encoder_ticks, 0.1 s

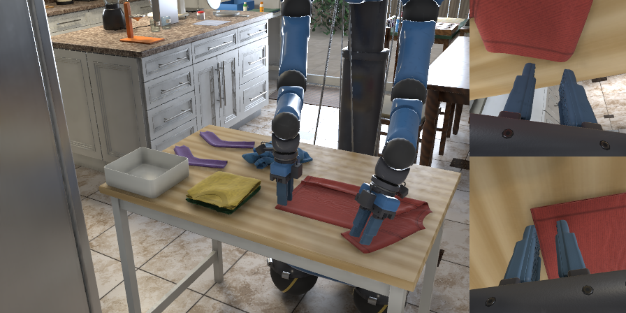R joints -19 52 41 0 -92 -67, 673 -11 814, 0 0 -100, -100 7 0, 22. L joints 7 54 34 18 -71 -48, 780 237 821, 33 -25 -91, 61 79 0, 30. Torso joints 591. Base. Camera 1814 457 1505, -80 -44 -41, -47 88 -3
1831,2637,2514,2047,996,1285,22,2129,2664,2431,2254,1243,1498,30,591,0,0,2048

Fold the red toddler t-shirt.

1831,2631,2520,2047,997,1285,22,2129,2659,2433,2254,1246,1496,30,591,0,0,2048
